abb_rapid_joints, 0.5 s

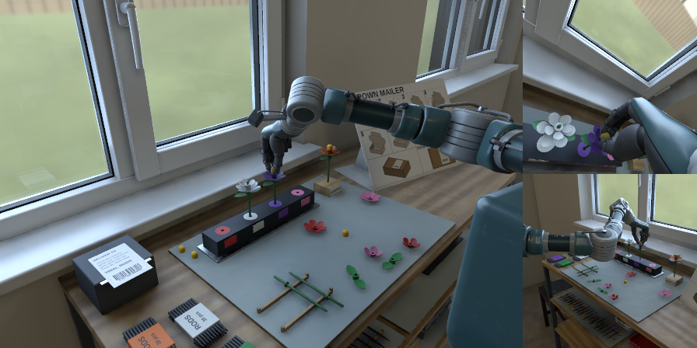R joints 83 22 -74 81 45 -80 58, 693 -16 961, 9 -2 -100, 100 -2 9, 8, tips 15 34 125, 24 56 126, 6 58 126, -10 41 61, -21 40 55. Torso joints 619. Base. Camera -43 375 1329, 82 -40 -42, -45 -89 -3
MoveAbsJ [82.9,22.2,-74.1,81.3,44.9,-79.7,57.7], vmax, fine, tool0;
g_MoveTo 7.7;
Set_thumb [15.1,34.0,124.9];
Set_index [24.2,55.8,125.6];
Set_middle [6.4,57.6,125.6];
Set_ring [-9.7,40.8,61.4];
Set_little [-21.3,40.2,55.3];
Set_torso [618.7];
Set_base [0.0,0.0,0.0];

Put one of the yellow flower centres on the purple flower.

g_MoveTo 17.3;
Set_thumb [15.1,30.2,125.0];
Set_index [24.2,62.7,125.7];
Set_middle [6.4,63.5,125.6];
Set_ring [-9.6,40.8,63.3];
Set_little [-21.3,40.2,56.3];
